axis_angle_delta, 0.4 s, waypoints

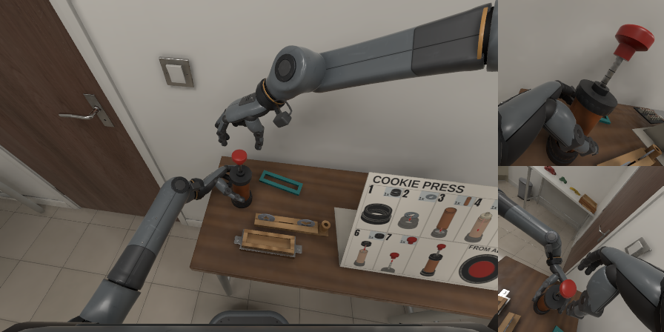R 511 21 291, -1 0 -100, 29 96 -1, 69, tips 15 4 124, 27 88 125, 6 90 125, -13 41 63. L 515 18 82, -14 -89 -44, -98 17 -4, 78, tips 17 3 123, 28 -92 125, 6 -93 125, -13 -42 63. Base. Head 0 53. Camera 125 2 697, 61 0 -80, 0 -100 0

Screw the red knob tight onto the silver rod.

right position: 0.0 -7.6 1.2; rotation: 0.12 0.93 0.35 0.1; gripper: 7.0; thumb: 0.1 -0.1 0.0; index: 0.1 0.1 0.0; middle: 0.0 0.0 0.0; ring: 0.0 -0.1 0.4
left position: 0.1 1.1 0.6; rotation: 0.92 -0.38 -0.12 0.1; gripper: 7.8; thumb: 0.0 -0.2 0.0; index: 0.0 -0.2 0.0; middle: 0.0 -0.2 0.0; ring: 0.0 0.2 0.3
base: 0.0 0.0 0.0
